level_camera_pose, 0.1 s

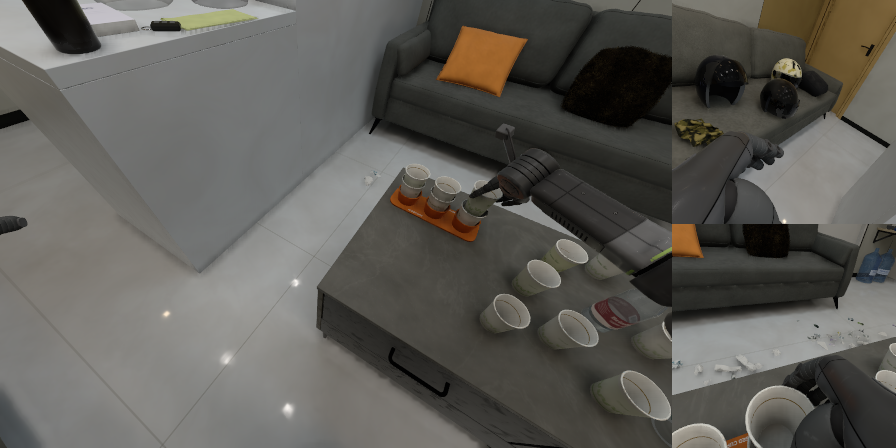R 443 430 484, -14 88 45, 96 0 29, 59, tips 14 8 125, 21 82 126, 4 83 126, -12 77 121, -27 80 109. L -357 207 124, -33 56 76, 92 0 40, 96, tips 15 12 123, 21 -106 124, 4 -106 125, -13 -107 122, -28 -104 102. Base. Camera 1031, 6 78 63, 100 -7 0
R611608371486588545596500529059t500500500i500500500m500500500r500500500l500500500 L411552281467556576592500540096t500500500i500500500m500500500r500500500l500500500 B500500500

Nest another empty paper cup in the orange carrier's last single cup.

R611613371486588545596500529055t501503500i500499500m501499501
